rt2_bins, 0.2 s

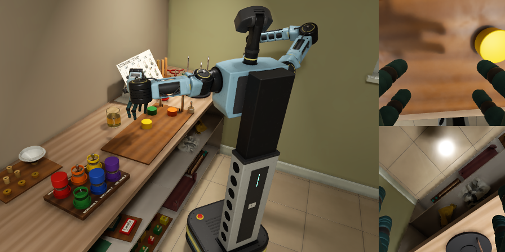R 394 -263 284, 0 0 -100, 0 100 0, 112, tips 19 -66 131, 19 66 131, -19 66 131, -19 -66 131. L 374 444 148, -1 1 -100, 57 -82 -1, 70, tips 19 43 131, 19 -43 131, -19 -43 131, -19 43 131. Base. Camera -990 841 927, 76 -40 -51, -43 -90 6

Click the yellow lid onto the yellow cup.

0 128 128 128 128 128 128 0 128 128 128 128 128 128 128 128 128 128 128 128 150 104 113 128 128 128 93 128 128 128 128 128 128 128 128 128 128 128 128 128 128 128
